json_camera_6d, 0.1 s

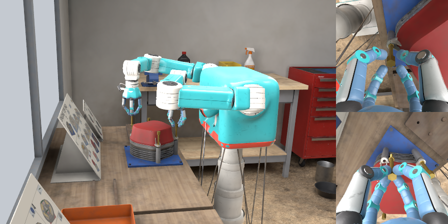R -169 4 1707, -2 96 27, 100 1 3, 8, tips 0 -10 123, 11 0 123, 0 11 123, -10 0 123. L 38 53 1663, -4 96 27, -66 18 -73, 25, tips 0 19 123, 19 0 123, 0 -20 123, -19 0 123. Base. Camera 1469, 3 -96 -26
{"right": {"position": [-0.169, 0.004, 1.707], "rotation": [-0.028, -0.270, 0.962, 0.999, 0.014, 0.033], "gripper": 0.008, "thumb": [0.000, -0.010, 0.123], "index": [0.011, 0.000, 0.123], "middle": [0.000, 0.011, 0.123], "ring": [-0.010, 0.000, 0.123]}, "left": {"position": [0.038, 0.053, 1.663], "rotation": [0.747, 0.204, -0.633, -0.664, 0.177, -0.726], "gripper": 0.025, "thumb": [0.000, 0.019, 0.123], "index": [0.019, 0.000, 0.123], "middle": [0.000, -0.020, 0.123], "ring": [-0.019, 0.000, 0.123]}, "base": [0.000, 0.000, 0.000]}

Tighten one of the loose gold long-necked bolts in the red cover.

{"right": {"position": [-0.168, 0.002, 1.690], "rotation": [-0.194, -0.271, 0.943, 0.981, -0.032, 0.192], "gripper": 0.000, "thumb": [0.000, 0.006, 0.113], "index": [-0.011, 0.000, 0.108], "middle": [0.000, -0.013, 0.107], "ring": [0.013, 0.000, 0.107]}, "left": {"position": [0.038, 0.053, 1.663], "rotation": [0.747, 0.204, -0.633, -0.664, 0.178, -0.726], "gripper": 0.025, "thumb": [0.000, 0.019, 0.123], "index": [0.019, 0.000, 0.123], "middle": [0.000, -0.020, 0.124], "ring": [-0.020, 0.000, 0.123]}, "base": [0.000, 0.000, 0.000]}
